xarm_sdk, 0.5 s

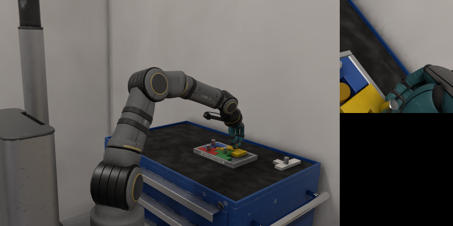R 622 94 41, 9 3 -100, 98 16 9, 8, tips 12 28 105, 19 50 105, 6 49 105. Base. Camera -323 -623 437, 64 73 -24, 76 -65 3
arm.set_servo_cartesian([621.9, 94.2, 40.9, 174.9, -0.8, 99.5])
arm.set_gripper_position(88)
arm.move_thumb(12.4, 28.3, 104.7)
arm.move_index(19.4, 49.9, 104.9)
arm.move_middle(5.6, 48.5, 105.3)
base.move(0.0, 0.0, 0.0)

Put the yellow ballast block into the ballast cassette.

arm.set_servo_cartesian([622.2, 93.5, 36.3, 174.9, -0.8, 99.6])
arm.set_gripper_position(147)
arm.move_thumb(12.1, 25.0, 104.6)
arm.move_index(19.5, 53.1, 105.0)
arm.move_middle(5.4, 51.6, 105.5)
base.move(0.0, -0.1, 0.0)
